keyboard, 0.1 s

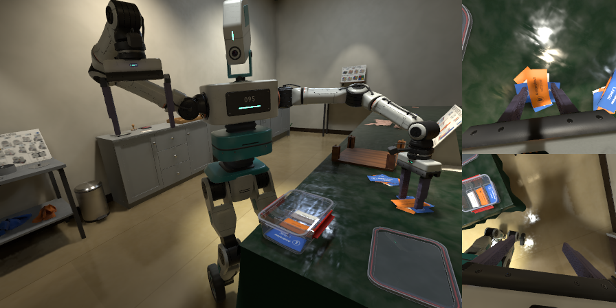R -237 87 577, 0 100 0, -93 0 -37, 128. L 624 446 700, 0 100 0, 1 0 100, 63. Base. Camera 464, -2 30 95, 100 8 0

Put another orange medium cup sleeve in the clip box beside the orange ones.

L> x7
